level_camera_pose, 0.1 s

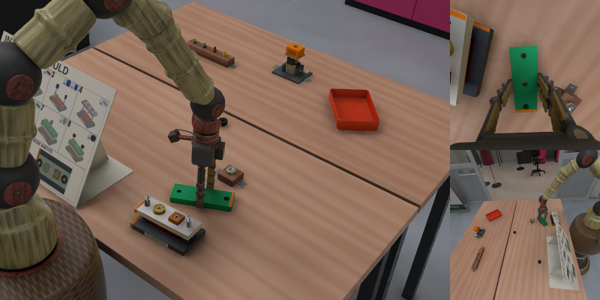R 0 1076 1224, -1 100 -1, 17 1 98, 56. Base. Camera 1100, 3 61 80, 100 -5 0
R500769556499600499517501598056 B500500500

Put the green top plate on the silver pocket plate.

R500768556499600499517501598047
